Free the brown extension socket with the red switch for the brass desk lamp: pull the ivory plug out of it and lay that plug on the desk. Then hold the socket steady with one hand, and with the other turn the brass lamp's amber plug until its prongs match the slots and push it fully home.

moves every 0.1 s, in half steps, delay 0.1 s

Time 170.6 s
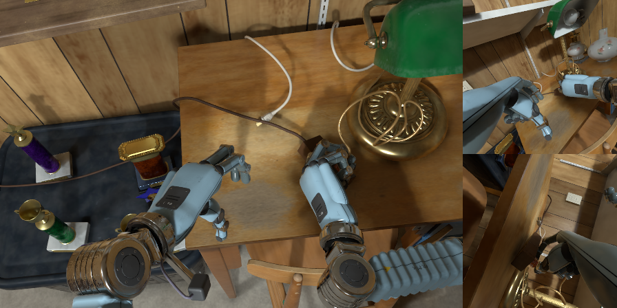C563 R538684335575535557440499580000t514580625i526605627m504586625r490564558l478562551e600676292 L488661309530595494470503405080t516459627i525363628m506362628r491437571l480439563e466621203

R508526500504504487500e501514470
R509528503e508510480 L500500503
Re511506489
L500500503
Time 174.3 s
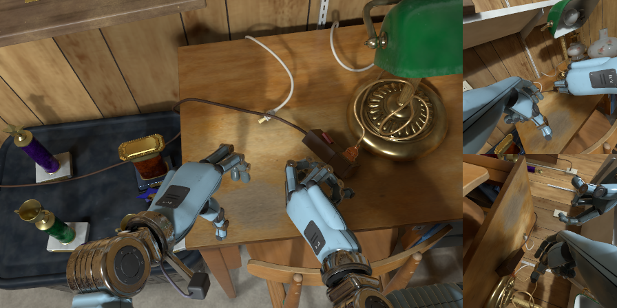C563 R529667319562544565428501569041t516561627i526618627m507618627r491563571l479560563e591681275 L488661309530595493470503405080t516459627i525363628m506362628r491437571l480439563e466621203

R506488494
hold
hold
hold
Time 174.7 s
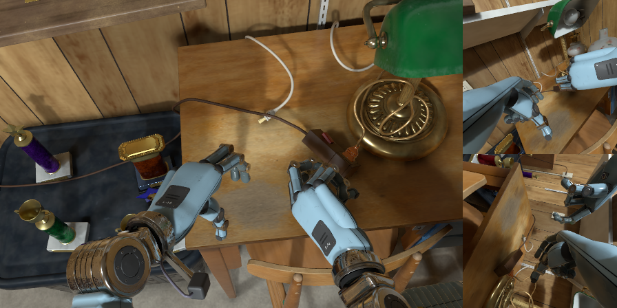C563 R530665318560547565426501567041t516561627i526618627m507618627r491563571l479560563e591682276 L488661309530595493470503405080t516459627i525363628m506362628r491437571l480439563e466621203

Rt500499500i500501501m500499500
Rt499491502i498510503m499488496
Rt499478502i495523502m498469483
Rt500470500i493529499m499461468
Rt500473497i493525497m501469468
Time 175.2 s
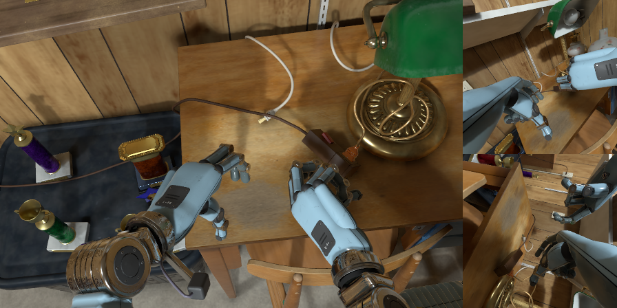C563 R530665318560547565426501567048t516551629i524630630m505601620r491563571l479560563e591681276 L488661309530595493470503405080t516459627i525363628m506362628r491437571l480439563e466621203

Rt500482497m501485480
Rt500490498m501495492
Ri499501500m501497492
hold
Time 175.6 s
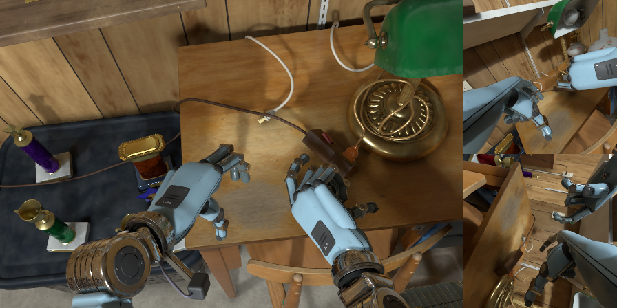C563 R530665318560547565426501567073t516523627i517655627m506571588r491563571l479560563e591681276 L488661309530595493470503405080t516459627i525363628m506362628r491437571l480439563e466621203

Rt501500500
hold
Rt500503501i500497500
R503502506496500504500t500517502i500488500
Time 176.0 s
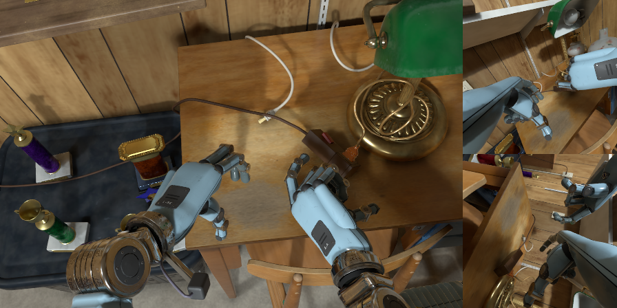C563 R530665318560547565426501567073t517522627i516655628m507569582r491563571l479560563e591681276 L488661309530595493470503405080t516459627i525363628m506362628r491437571l480439563e466621203

R507504513490502510500t500521501
R510506518487504513500i500489500
R510508521486504514500t500506499i500488500
R510508521487504516500i500488500
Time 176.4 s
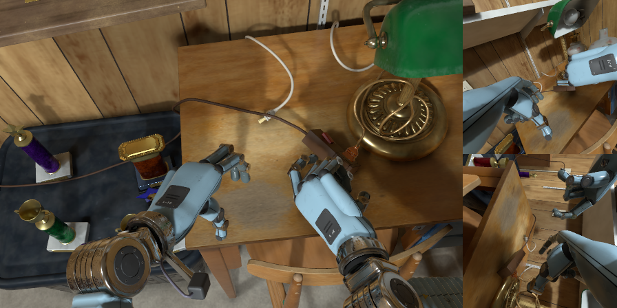C563 R531667321557556560427501569046t517543628i516640628m507569582r491563571l479560563e592682275 L488661309530595493470503405080t516459627i525363628m506362628r491437571l480439563e466621203

R510506521487504516500i500489500
R511508523486504514500t500503499i500488500
R511508523486502514500t500510500i500488500
R511506520487502516500t500512500i500489500
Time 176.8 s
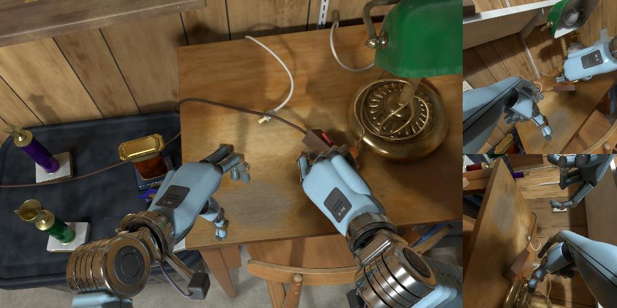C563 R533670326552568551429500571037t517543628i516623628m507569582r491563571l480560563e594682274 L488661309530595493470503405080t516459627i525363628m506362628r491437571l480439563e466621203

R513508521489504514500t500512500i500495500
R511508523489504514500t499512499i500497500
R511508523486504514500t499500500
R511508523486504514500t499500500i500496499m500499497r500500498l501500498e514498514
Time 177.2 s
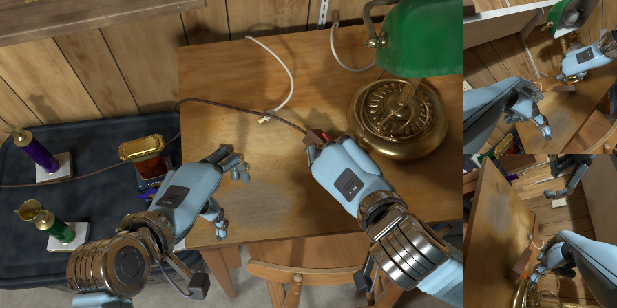C563 R535672330546577544431499572021t517556628i516616628m507570582r491563571l480560563e597683274 L488661309530595493470503405080t516459627i525363628m506362628r491437571l480439563e466621203

R511508523487504516500t499505500i500499500m500499500r500500501l501500500e524494530
R511508523487504516500t500505499r500500501e521496521
R513508521486504514500l500500501
R513508521486504514500t499504499
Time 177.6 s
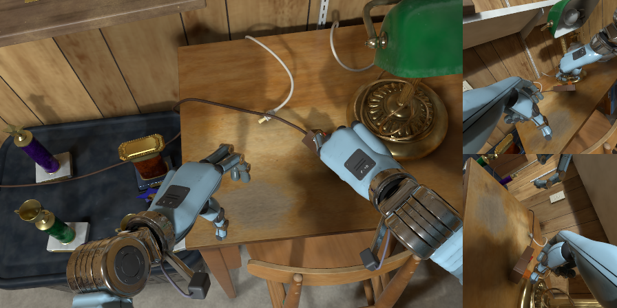C563 R537674335536587532434500575017t517559627i516614628m507570582r491563572l480560563e601682277 L488661309530595493470503405080t516459627i525363628m506362628r491437571l480439563e466621203

R511508523487504516500t499501500i500498500m500499499r500500499l500500499
R510508521489504514500t499502500i500501500m500499500r499500500l501500500e514500503
R510508518489502511500i500501500e517498511
R509504511493502507500e511498508
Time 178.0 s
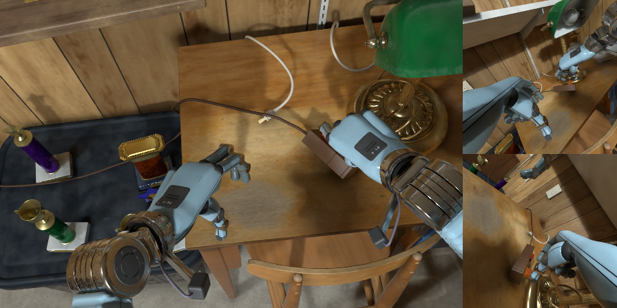C563 R539677339527594522436501576014t517561627i516614628m507570582r490563571l479560563e603682277 L488661309530595494470503405080t516459627i525363628m506362628r491437571l480439563e466621203

hold
hold
R500500500
Rt499503499i500499500
R501510501t499501500i500498500m500499499r500500499l501500499
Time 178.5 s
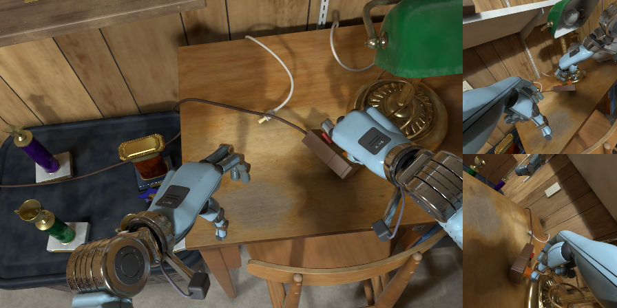C563 R540677340525595520436501577014t517562627i516615628m507570582r490563572l479560563e604682279 L488661309530595493470503405080t516459627i525363628m506362628r491437571l480439563e466621203

R504522504t499502500i500499500m500499500r501500500l501500500
R507528507500498500500i500498500m500499499r500500499l501500499
R507530507i500501500m500499500r500500501l501500500
R509530506t499500500i500498500m500499499r499500500
